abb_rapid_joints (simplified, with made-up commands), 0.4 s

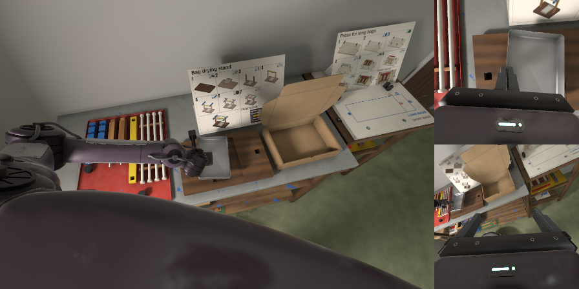R joints 71 132 -88 110 -34 44 -105, 320 -525 404, 64 42 -64, 33 -91 -26, 110. L joints 34 49 -83 105 -22 -66 -59, 431 196 93, 49 19 -85, 35 -94 -1, 2. Torso joints 911. Base. Head 17 60. Camera 117 18 805, 47 15 -87, 30 -96 0
T_ROB_R: MoveAbsJ [71.0,131.7,-88.4,109.9,-34.2,44.1,-105.1], v10, fine, tool0;
T_ROB_R: g_MoveTo 110.0;
T_ROB_L: MoveAbsJ [34.5,49.3,-82.7,105.2,-22.1,-66.1,-59.2], v10, fine, tool0;
T_ROB_L: g_MoveTo 2.4;
Set_torso [911.3];
Set_base [0.0,0.0,0.0];
Set_head [17.2,60.2];

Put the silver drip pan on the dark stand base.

T_ROB_R: MoveAbsJ [71.1,132.0,-88.4,110.1,-34.2,44.1,-105.1], v10, fine, tool0;
T_ROB_L: MoveAbsJ [34.0,37.4,-83.5,95.0,-17.3,-73.1,-55.0], v150, fine, tool0;
T_ROB_L: g_MoveTo 0.3;
